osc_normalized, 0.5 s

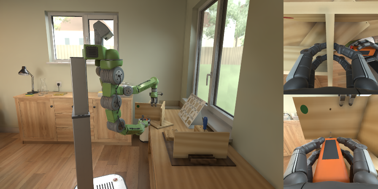R 463 185 787, 56 83 -5, 83 -56 2, 29, tips 19 -22 144, 18 23 144, -18 26 146, -18 -25 146. L 592 267 907, 4 1 -100, -58 -82 -3, 7, tips 18 10 144, 18 -13 146, -18 -12 145, -18 11 144. Base. Camera -109 -1220 1362, 35 92 -20, 94 -35 1

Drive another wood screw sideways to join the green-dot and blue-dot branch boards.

[-0.101, -0.320, 0.184, -0.152, 0.113, 0.002, 0.77, 0.000, 0.000, 0.000, 0.000, 0.000, 0.000, 0.000, 0.000, 0.000, 0.000, 0.000, 0.000, 0.001, 0.002, -0.002, 0.000, 0.000, 0.000, 1.00, 0.000, 0.000, 0.000, 0.000, 0.000, 0.000, 0.000, 0.000, 0.000, 0.000, 0.000, 0.000, 0.000, 0.000, 0.000]
